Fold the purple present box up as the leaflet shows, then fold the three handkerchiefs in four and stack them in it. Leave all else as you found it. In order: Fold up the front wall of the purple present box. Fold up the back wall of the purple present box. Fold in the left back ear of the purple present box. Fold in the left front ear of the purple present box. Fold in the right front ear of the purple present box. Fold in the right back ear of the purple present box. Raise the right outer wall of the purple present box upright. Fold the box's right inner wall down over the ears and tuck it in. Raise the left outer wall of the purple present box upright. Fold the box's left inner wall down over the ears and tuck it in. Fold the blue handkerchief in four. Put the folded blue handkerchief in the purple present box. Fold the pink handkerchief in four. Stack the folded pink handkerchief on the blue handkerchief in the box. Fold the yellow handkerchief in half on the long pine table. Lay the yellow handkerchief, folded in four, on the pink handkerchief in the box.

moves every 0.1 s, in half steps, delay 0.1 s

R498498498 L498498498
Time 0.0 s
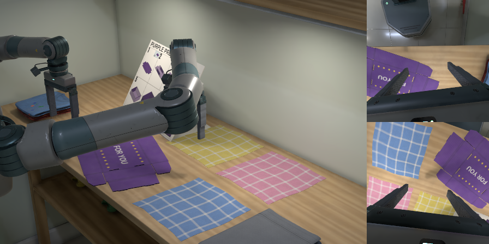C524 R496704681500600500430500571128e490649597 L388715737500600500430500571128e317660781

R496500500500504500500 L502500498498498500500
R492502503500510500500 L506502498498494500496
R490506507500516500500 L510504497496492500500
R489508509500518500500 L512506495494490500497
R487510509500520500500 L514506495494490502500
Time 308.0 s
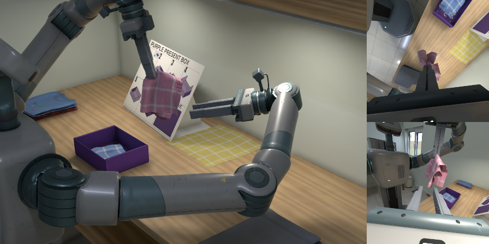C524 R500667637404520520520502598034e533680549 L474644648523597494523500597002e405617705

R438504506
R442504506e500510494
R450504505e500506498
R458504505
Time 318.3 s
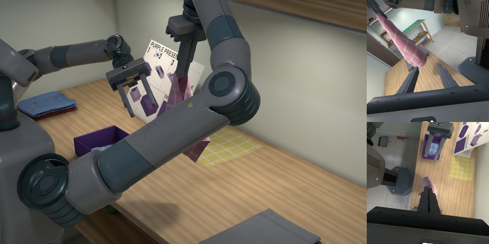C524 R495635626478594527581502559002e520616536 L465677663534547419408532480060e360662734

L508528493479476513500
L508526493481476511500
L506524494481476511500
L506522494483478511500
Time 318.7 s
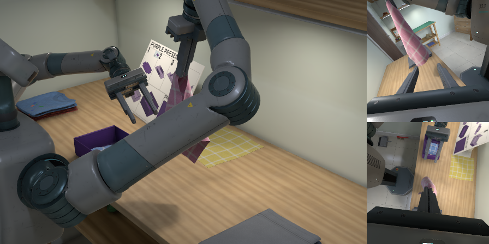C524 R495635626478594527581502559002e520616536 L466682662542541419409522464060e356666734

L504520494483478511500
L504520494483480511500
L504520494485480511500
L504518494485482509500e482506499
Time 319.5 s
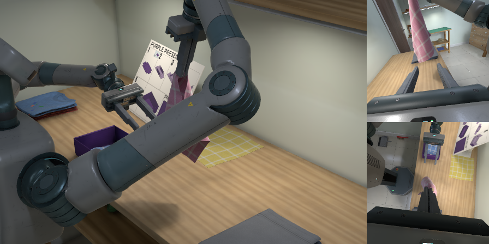C524 R495635626478594527581502559002e520615535 L468689661556532423418503442060e348670734

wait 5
R500500496
hold
hold
R500498496
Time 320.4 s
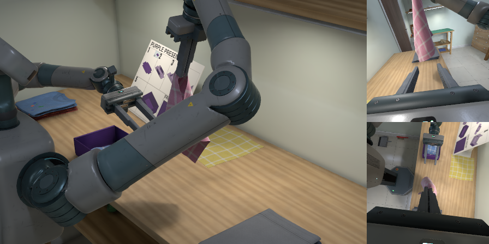C524 R495636626478594527581502559002e521615535 L468690661557531424420501440060e347670734

hold
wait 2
R498498498500494496500
R498498498499488490500
R498498500499482486500
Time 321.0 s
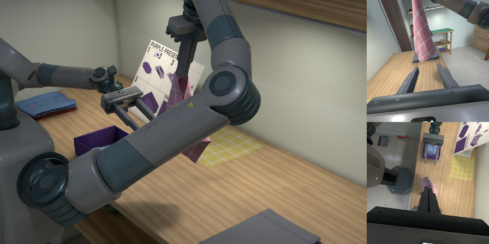C524 R495636626478594527580502559002e521615535 L468689661557531424420501440060e347670734

R498498500499480484500
R498498502499478482500
R500498502499478482500
R500500502499476480500
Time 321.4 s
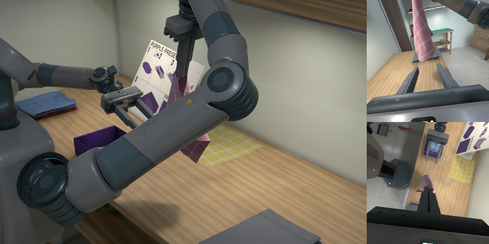C524 R495635626484596524573495569002e520614538 L468690661557531424420501440060e347670734

R500498502499474480500
R498498502499472478500e483482517
R498498502498470476500e477472510
R498498502498470474500
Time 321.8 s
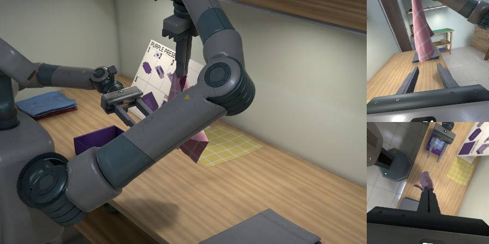C524 R495636627491597521561489578002e518613541 L468690661557531424420501440060e347670734

R500498504498468472500e474468506
R500498504498466472500e474466506
R500500504496462472500
R498498504498462470500e480476507
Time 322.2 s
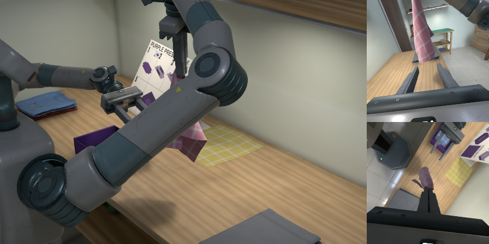C524 R495636628502598519544482588002e514607541 L468689661557531424420501440060e347670734

R500498506498460470500e478474505
R500498506498460468500e476468498
R500498506498460468500
R498498504498460468500
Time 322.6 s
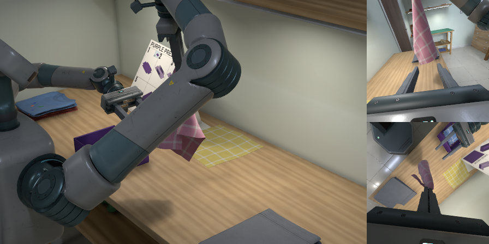C524 R495636629514597519521478595002e510603542 L468689661557531424420501440060e347670734

R498498506498460468500
R500498506498460470500
R500498506496462470500
R500498504496464472500
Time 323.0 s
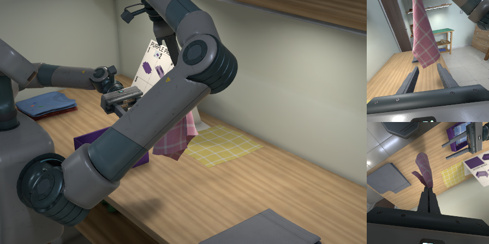C524 R495636631525594522499478597002e509600542 L468690661557531424420501440060e347670734

R498498504496464472500e496496498
R498496504498466474500
R498498502498468474500
R500498502498470476500
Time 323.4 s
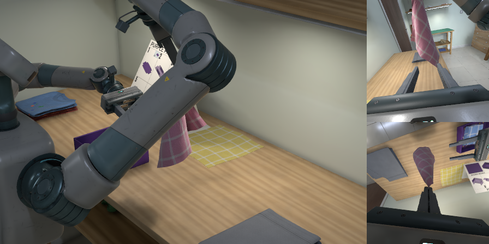C524 R495635632536590526474482595002e508600542 L468690661557531424420501440060e347670734

R500498502499470478500
R500498502499472480500
R500498502499474480500
R500498500499476482500
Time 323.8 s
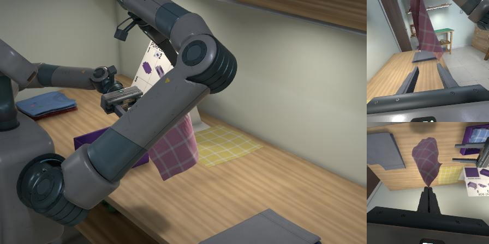C524 R495635633542585532457487589002e508600541 L468689661557531424420501440060e347670734

R500498500499478482500
R500498500499480484500
R498498500499482484500
R498498500499486488500
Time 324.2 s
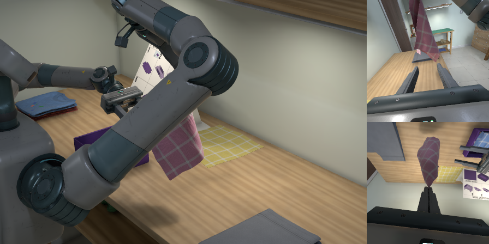C524 R495635633545582536447492584002e509601540 L468689661557531424420501440060e347670734

hold
hold
hold
hold
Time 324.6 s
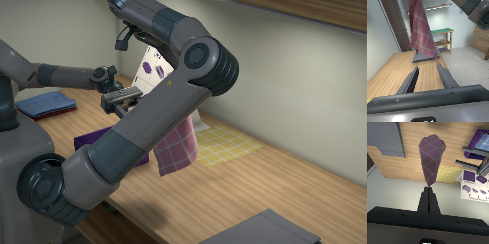C524 R495635634547579538442495581002e509601539 L468689661557531424420501440060e347670734

hold
hold
hold
hold
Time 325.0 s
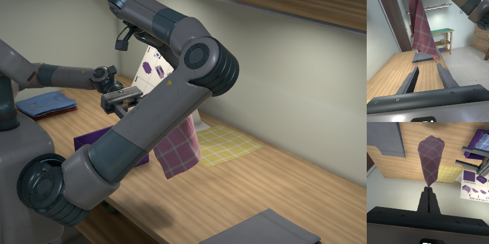C524 R495635634547579538442495581002e509601539 L468690661557531424420501440060e347670734

hold
hold
hold
hold
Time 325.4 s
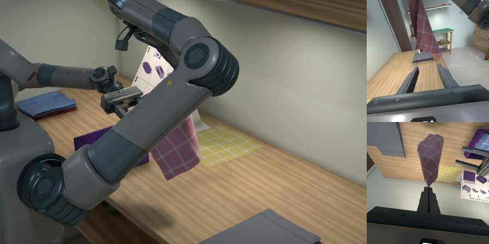C524 R495635634547579538442495581002e509601539 L468690661557531424420501440060e347670734

hold
hold
hold
hold
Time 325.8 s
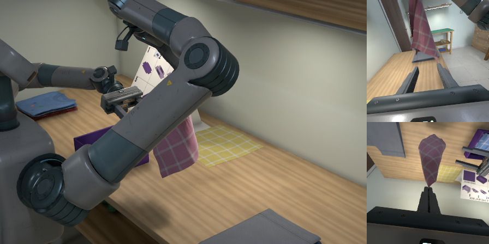C524 R495635634547579538442495581002e509601539 L468690661557531424420501440060e347670734

hold
hold
hold
hold
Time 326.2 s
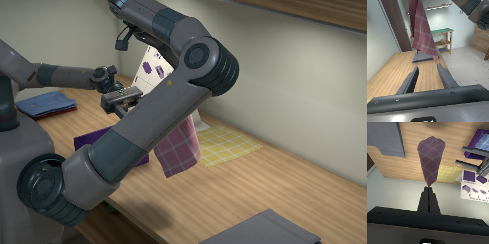C524 R495635634547579538442495581002e509601539 L468690661557531424420501440060e347670734

hold
hold
hold
hold
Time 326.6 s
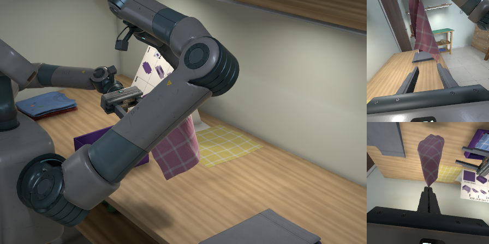C524 R495635634547579538442495581002e509601539 L468690661557531424420501440060e347670734

hold
hold
hold
hold
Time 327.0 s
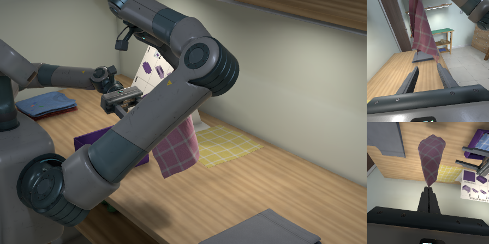C524 R495635634547579538442495581002e509601539 L468690661557531424420501440060e347670734

hold
hold
hold
hold
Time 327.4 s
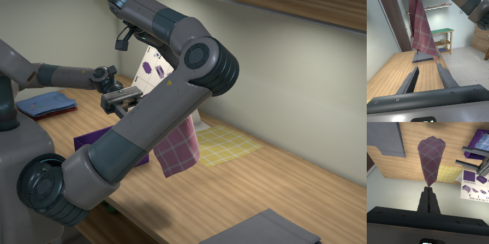C524 R495635634547579538442495581002e509601539 L468690661557531424420501440060e347670734

hold
hold
hold
hold
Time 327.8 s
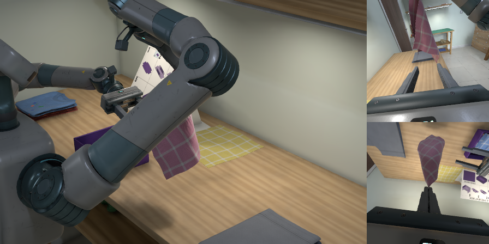C524 R495635634547579538442495581002e509601539 L468690661557531424420501440060e347670734

hold
R500498496500492500500 L502496498500504500500
R500498496500486500500 L504492498500508500500
R500498496500478500500 L508490497502510502500
R502500496500476502500 L510488497502512502500
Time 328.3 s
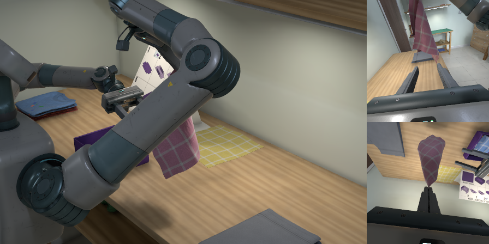C524 R495635634546579540438496579002e510602538 L468689661556531423419501442060e348671734

R500500498500472502500 L510488497502514502500
R500498496500470502500 L510488499502516500500
R500498498500466500500e524532472 L512486499502518500500
R500498498502464500500 L514484501502520500500
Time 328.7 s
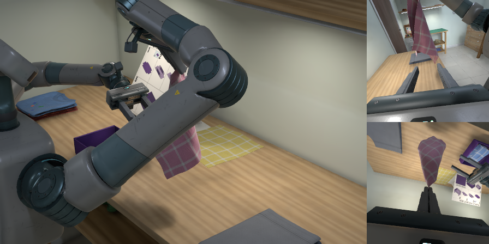C524 R495635634538580546427495568002e514606535 L470688661549532419414501448060e353670734

R500498496502460500500 L516480499502522502500
R498498496502458500500 L518478499502524502500
R498498496500456502500 L520478499504524502500
R500500498500454502500e519534489 L520478501504524502500e572486493
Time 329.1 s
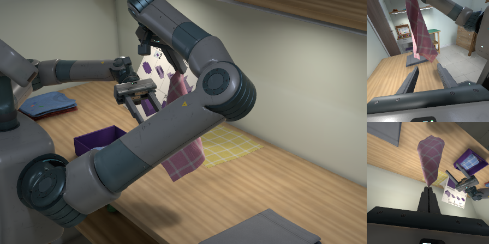C524 R495635634527580554414495551002e518611530 L473685662539534414409500459060e362670734

R500500498500454502500 L518478501504524502500e568486491
R500498498502456500500 L518478501502524502500e567486489
R498498496502458500500 L516480501502522500500
R498498498502460500500 L516480501502522500500
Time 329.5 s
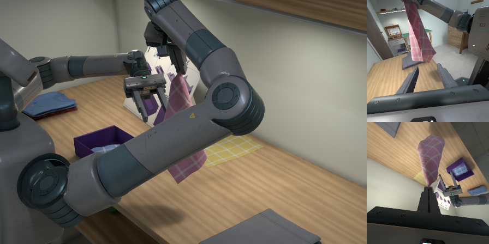C524 R496635634513580559404494529002e521618526 L476682662527535410404500471060e373668733

R498500498500462500500 L514482501502520500500
R498498498500464500500 L512484499502518502500
R498498498500468500500 L510486499502516502500
R498498498500470500500 L508488499502516502500
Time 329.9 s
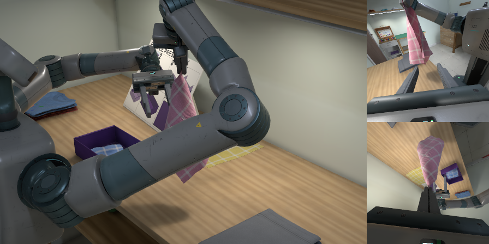C524 R496635634500580560401494508002e524623526 L479679662517536408402500482060e382666731

R498498498500474500500 L508488499502514500500
R498498500500476500500 L508490499502514500500
hold
hold
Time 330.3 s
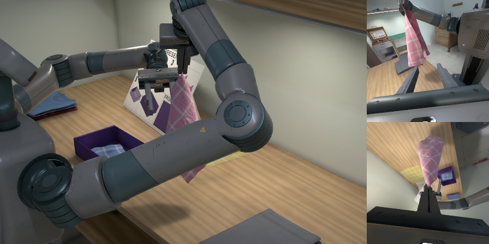C524 R496635634491580560400494494002e526627527 L480678663509537408400500490060e389665729

hold
R496498498500498500500
hold
L498498498
hold
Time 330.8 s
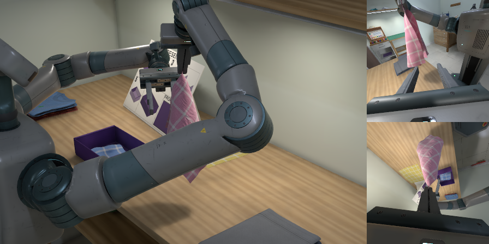C524 R495635634490580560401494491002e527628527 L480677663508538408400500491060e391665728

hold
hold
hold
hold
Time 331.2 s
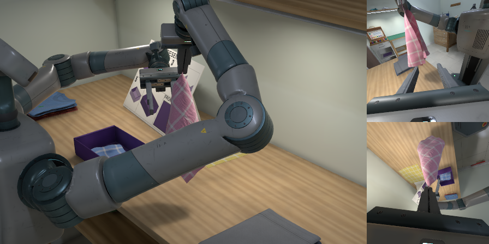C524 R496635634490580560401494491002e527628527 L480677663508538408400500491060e391665728

hold
L495498492500496500496
L493496484500492500491
L492496476502488500500
L492494472502484500493
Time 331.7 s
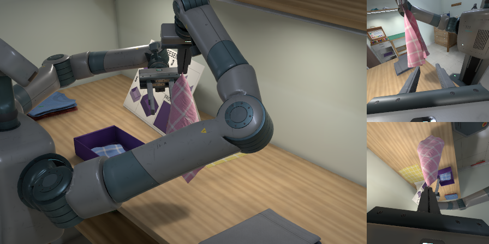C524 R496635634490580560401494491002e527628527 L480677662509538408401500490051e389665728

L494494466502480500500
L495496460502478500495
L497496454502474500500e462482509
L501496450502472500496
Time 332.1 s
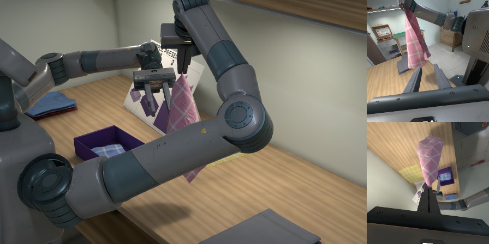C524 R495635634490580560401494491002e527628527 L479677657518539410402500480039e384664730

L506496447502470500500
L510498447502472500500
L513500449502476500500
L515502451502482500497
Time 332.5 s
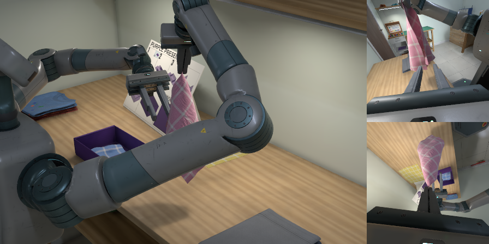C524 R495635634490580560401494491002e527628527 L480677649532540414406500465035e378660731

L515508455
L515512459500494500500
L516516463
L514516469
